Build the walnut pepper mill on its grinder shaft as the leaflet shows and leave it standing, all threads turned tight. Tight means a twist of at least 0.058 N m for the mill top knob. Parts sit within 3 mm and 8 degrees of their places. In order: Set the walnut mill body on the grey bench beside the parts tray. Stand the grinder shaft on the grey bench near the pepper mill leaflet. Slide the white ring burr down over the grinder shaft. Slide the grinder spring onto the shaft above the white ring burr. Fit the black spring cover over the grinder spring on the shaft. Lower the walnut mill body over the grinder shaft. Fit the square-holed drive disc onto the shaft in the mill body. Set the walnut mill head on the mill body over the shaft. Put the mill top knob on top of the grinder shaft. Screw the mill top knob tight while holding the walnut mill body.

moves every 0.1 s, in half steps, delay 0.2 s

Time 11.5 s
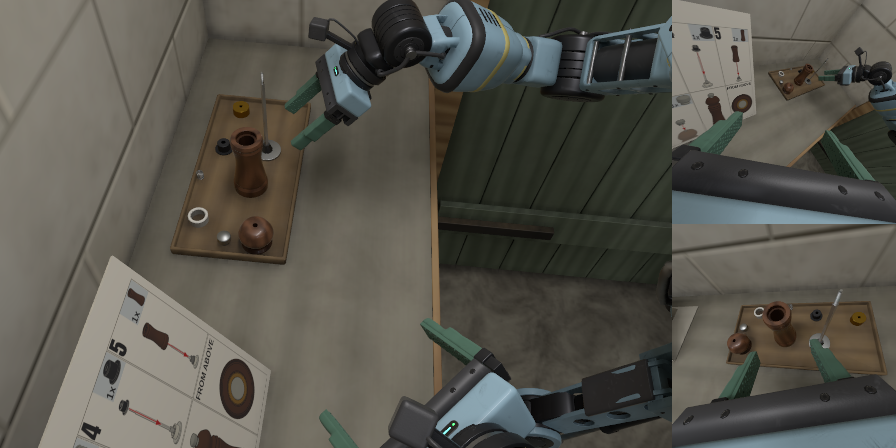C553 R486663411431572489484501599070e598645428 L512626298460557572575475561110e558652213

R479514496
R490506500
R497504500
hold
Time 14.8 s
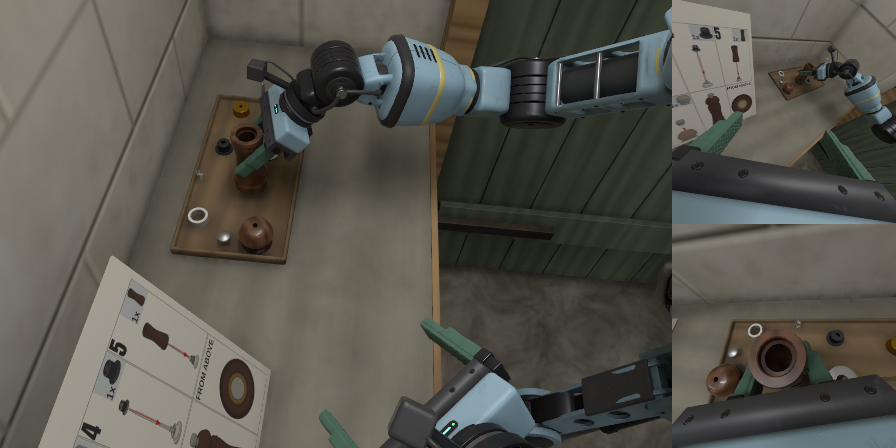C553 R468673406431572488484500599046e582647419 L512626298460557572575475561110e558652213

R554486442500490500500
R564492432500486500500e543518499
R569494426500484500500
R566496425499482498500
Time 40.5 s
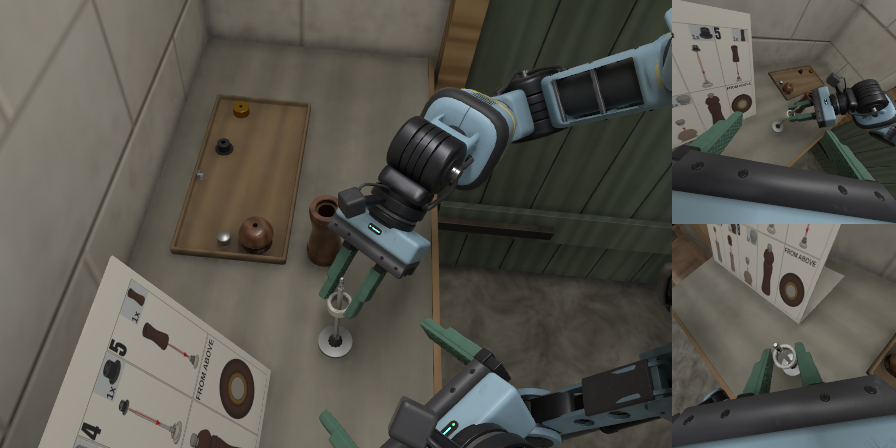C553 R506668336455574450426500567031e583651414 L512626298460557572575475561110e558652213

R500566500
R501562502
R501550502
R502536499
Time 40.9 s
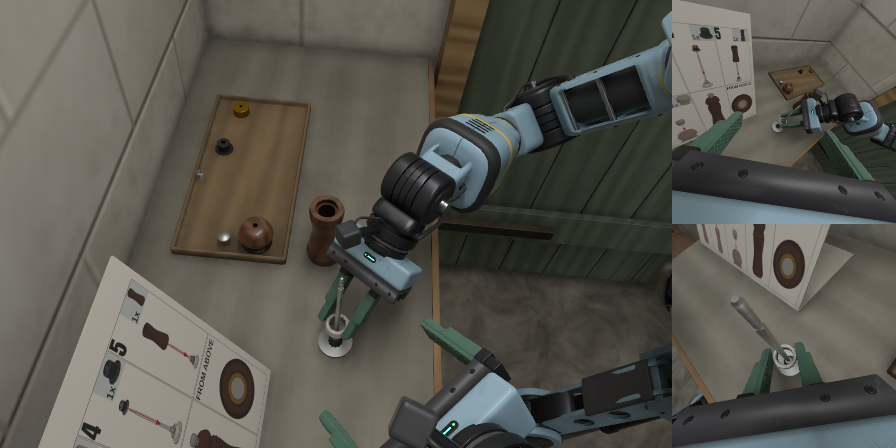C553 R506683336455574450426500567031e588654413 L512626298460557572575475561110e558652213

R502528499
R500524500
R500514500
hold
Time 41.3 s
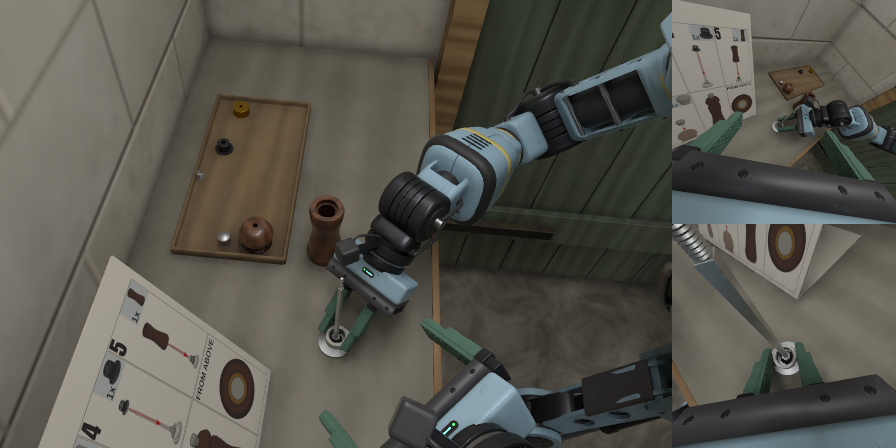C553 R506690336455574450426500567031e590655412 L512626298460557572575475561110e558652213

hold
R500500500500500500500
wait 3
R500500500500500500513
hold
hold
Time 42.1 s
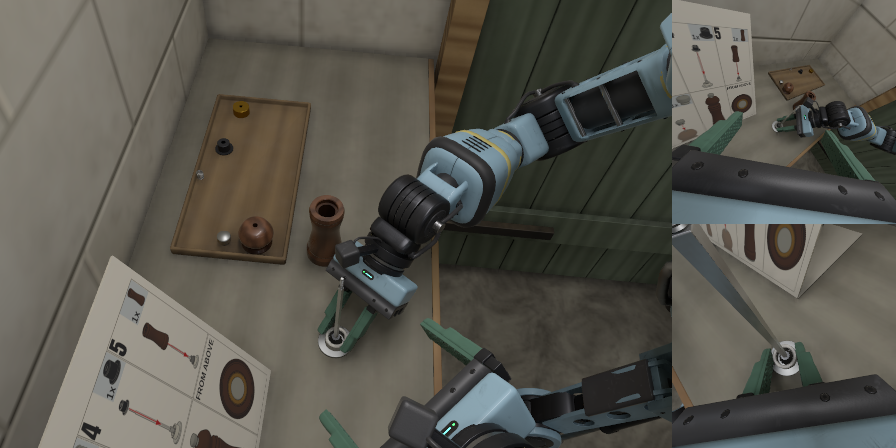C553 R506690336455574450426500567031e590656412 L512626298460557572575475561110e558652213

hold
R501492502500502500500
R503474508502504499500
R507450512502510499500
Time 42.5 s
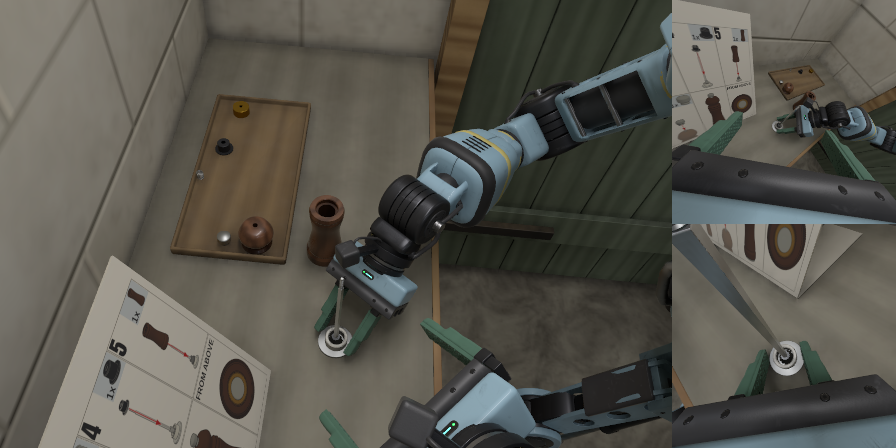C553 R506690336455574450426500567044e590656412 L512626298460557572575475561110e558652213

R511424517500514500500
R514410522500518500500
R514402524500518500500
R508406527502518499500
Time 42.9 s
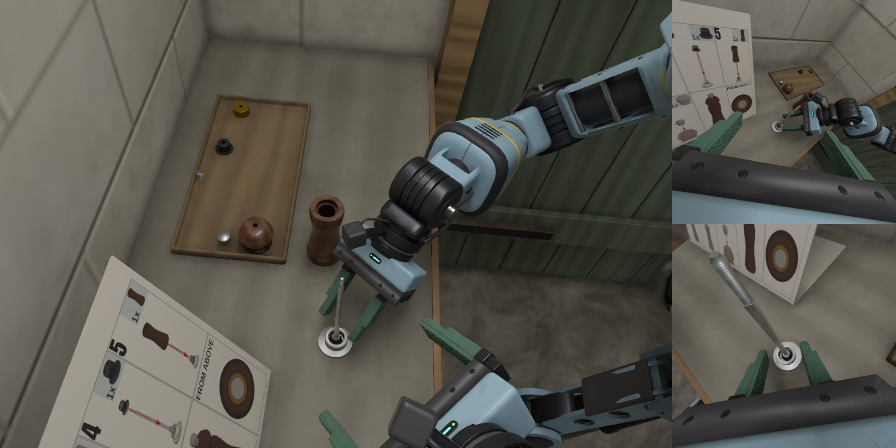C553 R508677339451574454432500573044e590654415 L512626298460557572575475561110e558652213

R496422537502518499500
R483444544500518500491
R473470547500518500500
R462490552500522500500
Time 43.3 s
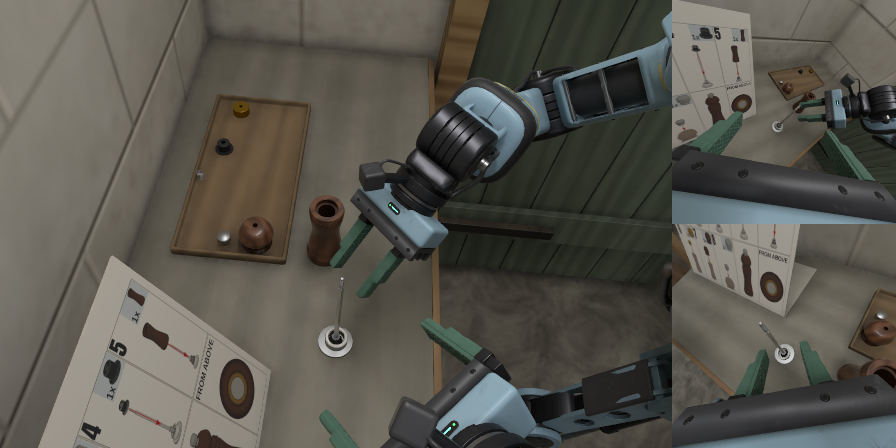C553 R509658346445574462443500582044e587650418 L512626298460557572575475561110e558652213

R447508565499524498500
R435516576500524500500
R429520581500524500500
R430522583500524500500
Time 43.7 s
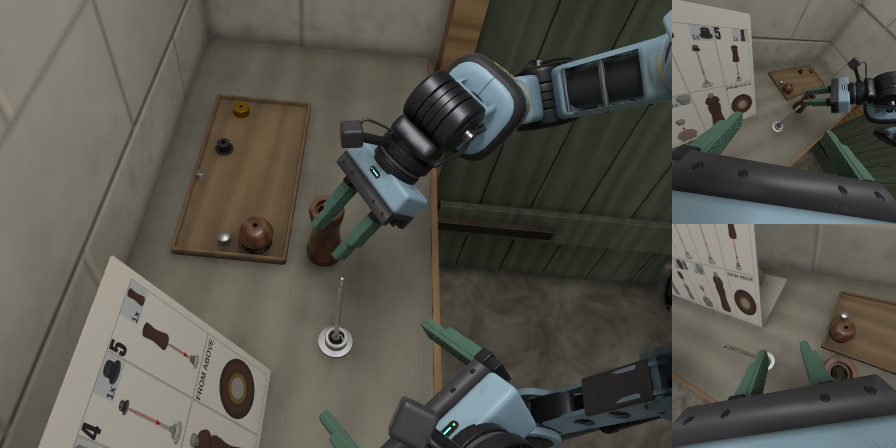C553 R499657359440575471457501590035e586648420 L512626298460557572575475561110e558652213

R432522582502524499500
R430522583503524500500
R429522581501524502500
R432524582500526500500
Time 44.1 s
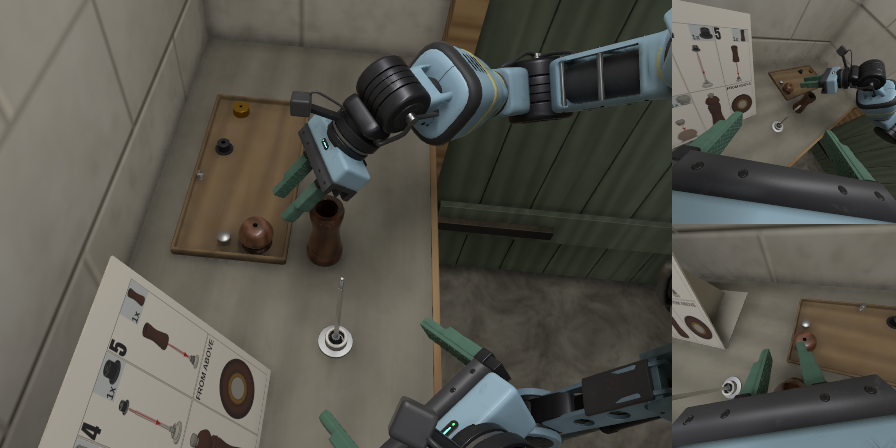C553 R483662377437575482474501597035e582646420 L512626298460557572575475561110e558652213

R432522582500526500500
R434522577501524502500
R440520570501524502500
R450520560502524499500
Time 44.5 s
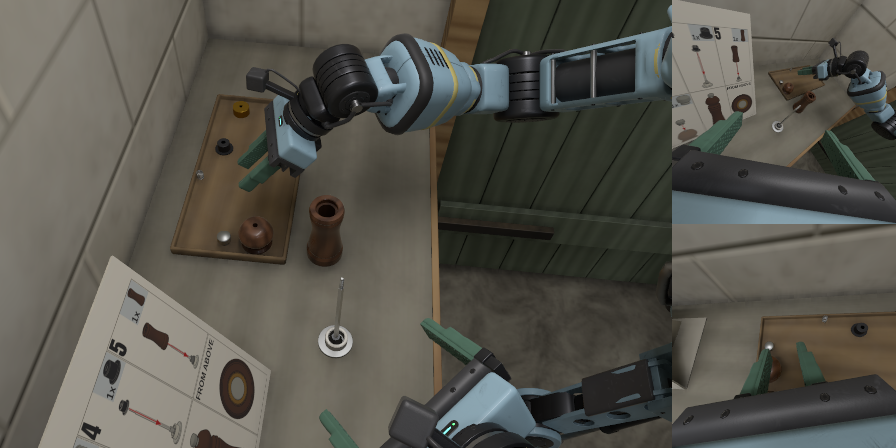C553 R468667395435576495492501600035e575644417 L512626298460557572575475561110e558652213

R461518544502518499500
R466522532501512502500
R463532531501508502500
R464540526
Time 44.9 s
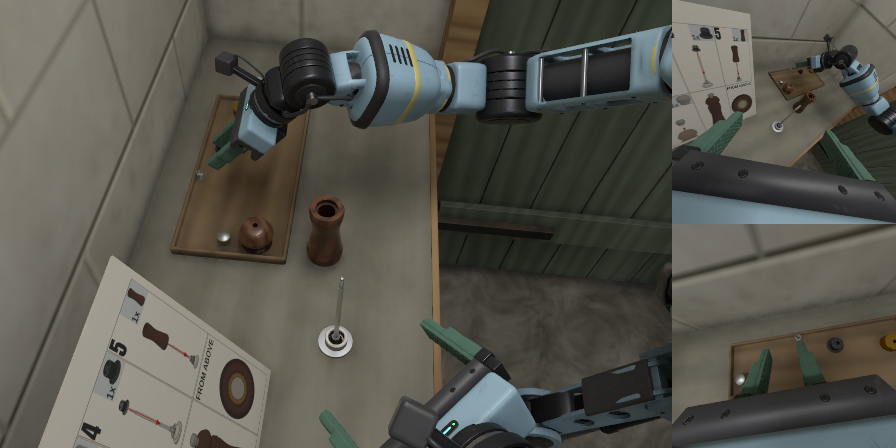C553 R458671406435576505507500600035e568642414 L512626298460557572575475561110e558652213

R474536515
R485526504
R493512501
hold
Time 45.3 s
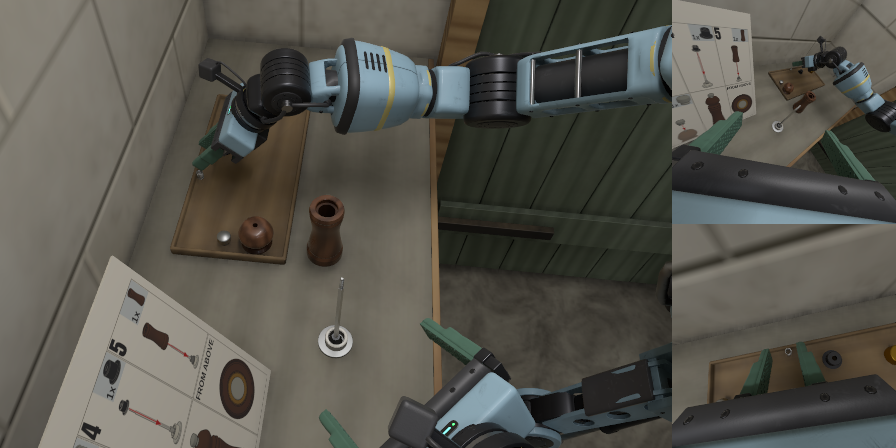C553 R451679411435576506510500600035e564641410 L512626298460557572575475561110e558652213

hold
hold
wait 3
R496514501500502500493
R491528502
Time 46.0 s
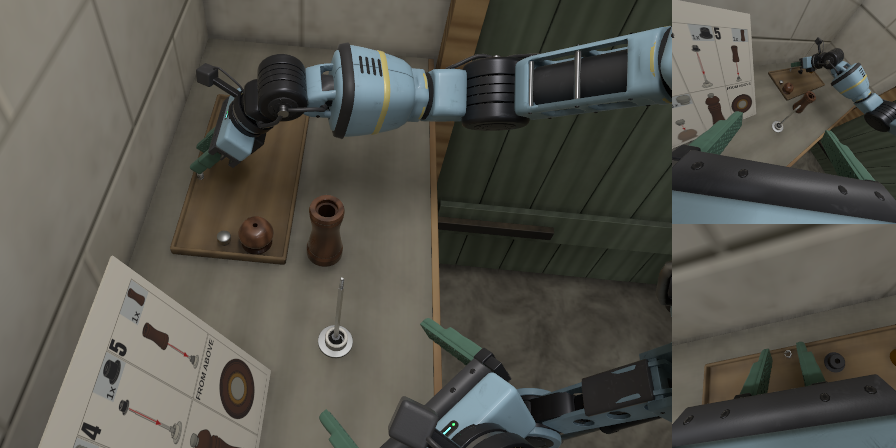C553 R451680411435575507510500600035e564641410 L512626298460557572575475561110e558652213

R488534501
R490530503
R493524501
R496518501
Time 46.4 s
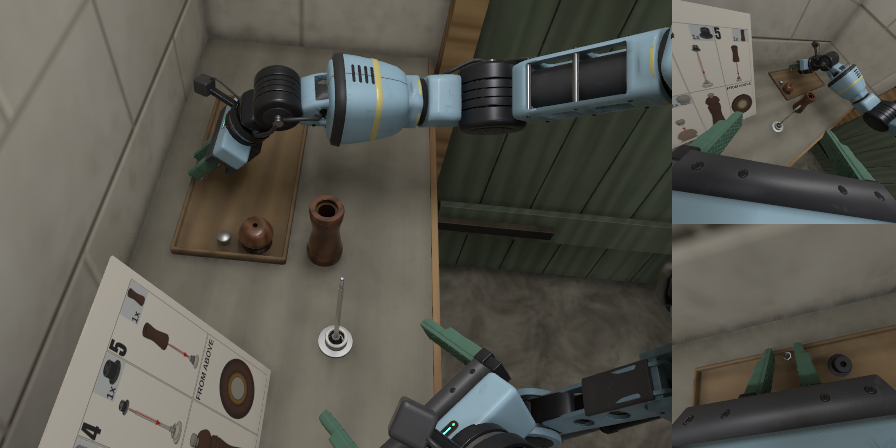C553 R448686412435576507511500599028e561641407 L512626298460557572575475561110e558652213

R496510501
hold
R500500500
hold
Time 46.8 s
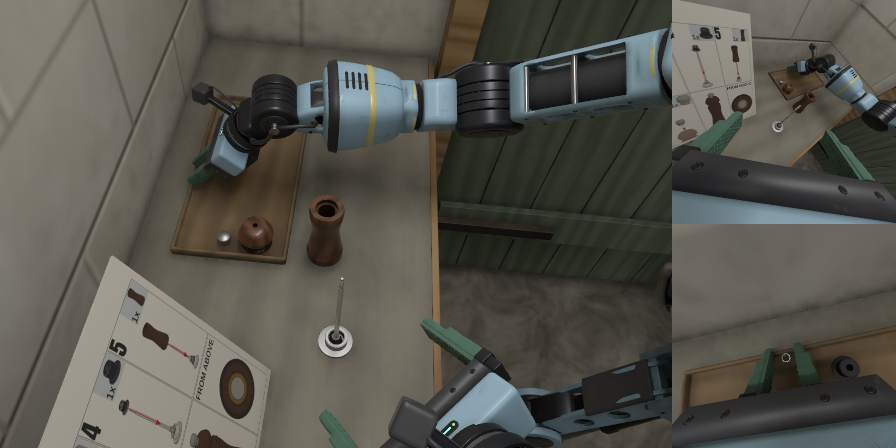C553 R447689411435575507511500599028e560641406 L512626298460557572575475561110e558652213

R501500502500500500480
hold
hold
hold
R500496500
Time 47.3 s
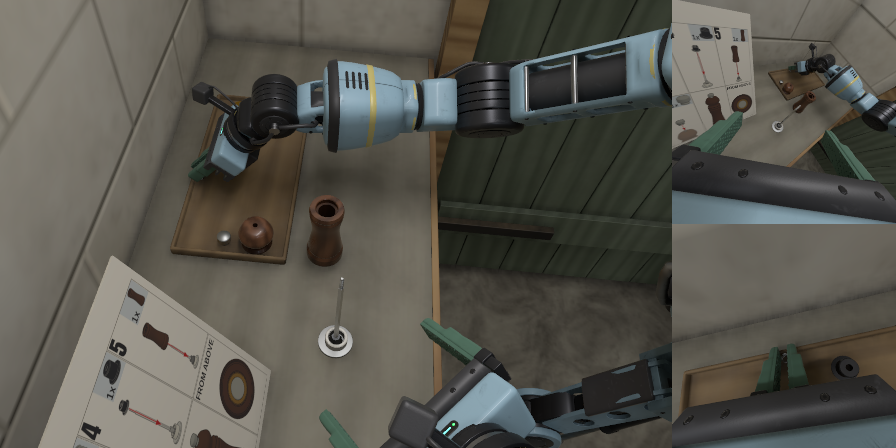C553 R448689412435575507511500599011e560641406 L512626298460557572575475561110e558652213

R502478499500500500497
R502460496500498500497
R507456489500494500497
R514458482500490500497
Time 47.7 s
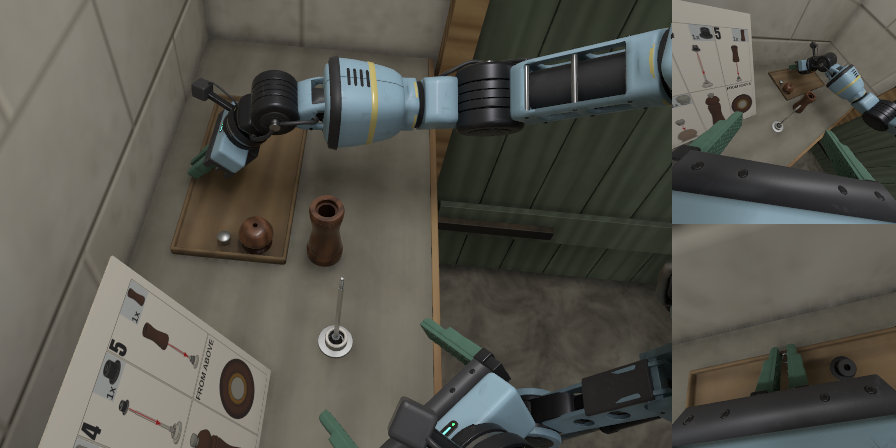C553 R448684411435575507510500599011e561640407 L512626298460557572575475561110e558652213

R523454471500486500497
R530442461500480500497
R539432452499476498497
R544428445499474498497e521498524
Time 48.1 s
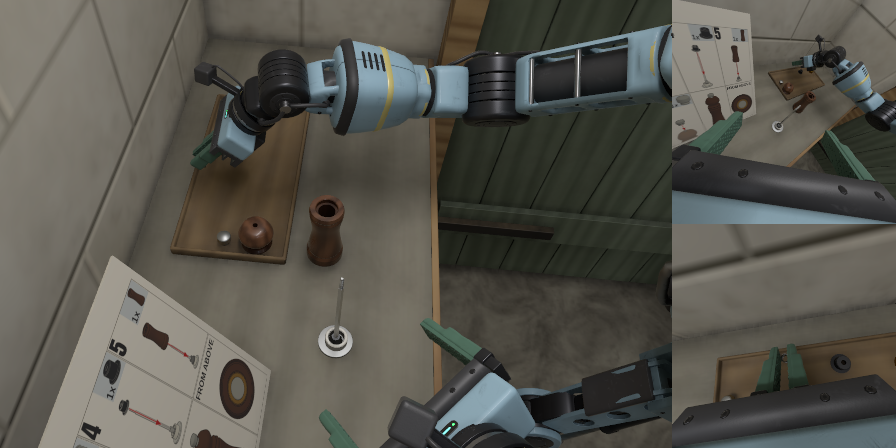C553 R453674405434575500500499600011e565641413 L512626298460557572575475561110e558652213

R547428440500472500497
R551434435500470500497
R554440432499470498497
R558448429499472498497
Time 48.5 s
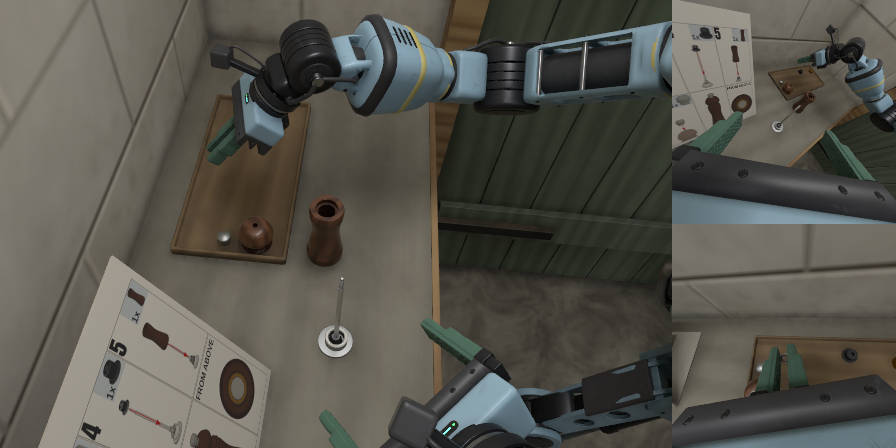C553 R463658392435575487479499598011e570640418 L512626298460557572575475561110e558652213

R560456425499472498497
R564464422499470498497
R567472420500470500500
R568480418500472500500
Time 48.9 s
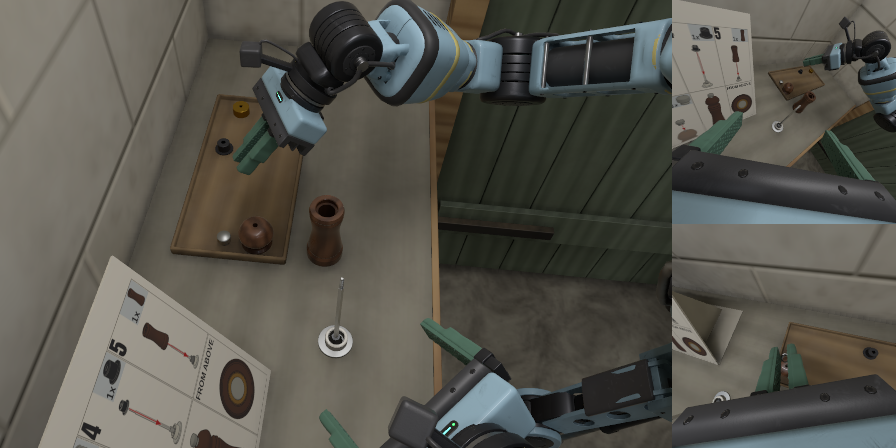C553 R477648377440576473459500591011e573639421 L512626298460557572575475561110e558652213

R568488418499474498500
R569494416499474498500
R570498417499474498500
R568500418499474498500
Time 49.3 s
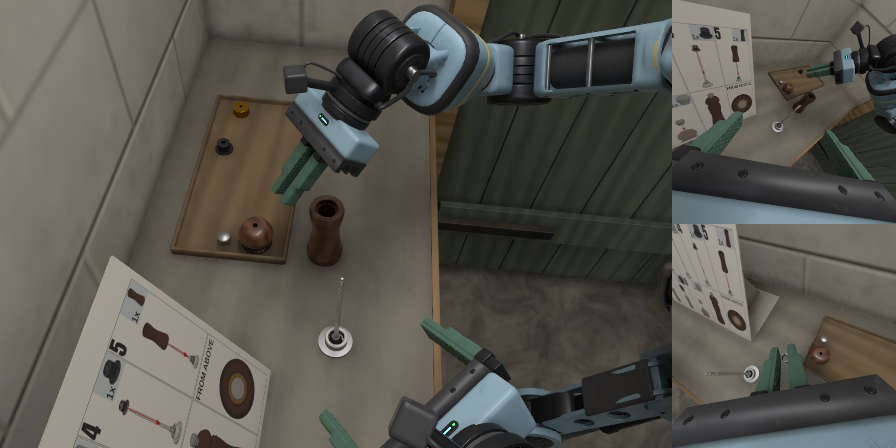C553 R492645359447576462442499581011e575641421 L512626298460557572575475561110e558652213

R563500428500476500500
R555500437500480500500
R540500454499486498500
R523502471499492498500e499512486
